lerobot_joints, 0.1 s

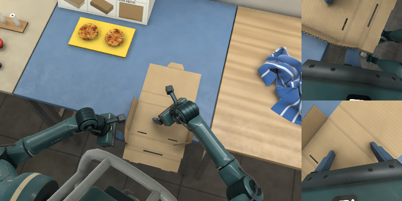R joints 44 17 -58 82 -132 66 -7, 526 0 18, 27 40 -87, 83 -56 0, 100. L joints 23 45 -45 116 -119 73 -29, 376 128 26, 10 -45 -89, -98 -22 0, 0. Torso joints 480. Base. Camera 67 -105 1184, 38 14 -91, 28 -96 -3
{"right_j1.pos": 44.2, "right_j2.pos": 17.2, "right_j3.pos": -58.4, "right_j4.pos": 82.0, "right_j5.pos": -131.7, "right_j6.pos": 66.3, "right_j7.pos": -6.5, "right_grip.pos": 91, "left_j1.pos": 22.8, "left_j2.pos": 45.2, "left_j3.pos": -44.9, "left_j4.pos": 115.6, "left_j5.pos": -118.9, "left_j6.pos": 72.7, "left_j7.pos": -29.1, "left_grip.pos": 0, "t1.pos": 480.0, "forward.pos": 0.0, "left.pos": 0.0, "turn_left.pos": 0.0}

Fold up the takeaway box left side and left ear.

{"right_j1.pos": 43.7, "right_j2.pos": 16.5, "right_j3.pos": -59.1, "right_j4.pos": 80.2, "right_j5.pos": -132.8, "right_j6.pos": 65.4, "right_j7.pos": -6.3, "right_grip.pos": 91, "left_j1.pos": 22.9, "left_j2.pos": 39.2, "left_j3.pos": -46.5, "left_j4.pos": 117.5, "left_j5.pos": -129.9, "left_j6.pos": 77.3, "left_j7.pos": -12.1, "left_grip.pos": 0, "t1.pos": 479.6, "forward.pos": 0.0, "left.pos": 0.0, "turn_left.pos": 0.0}
